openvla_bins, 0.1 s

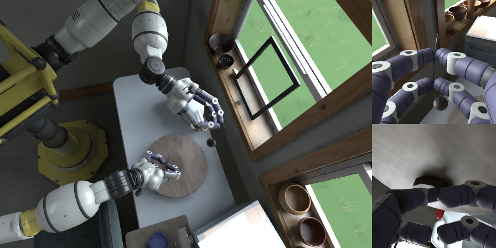R -88 220 1096, 49 -2 87, -78 -45 43, 0, tips 0 1 235, 29 18 173, -29 18 173, -29 -18 173. L 121 -6 922, 76 61 23, -55 79 -28, 0, tips 30 14 234, 29 -11 235, -29 -13 234, -29 12 234. Camera 1177, 9 -40 -91

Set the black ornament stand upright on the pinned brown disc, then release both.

128 128 128 128 128 128 0 128 128 128 128 128 128 128 128 128 128 128 128 112 135 129 127 132 141 0 128 128 128 128 128 128 128 128 128 128 128 128
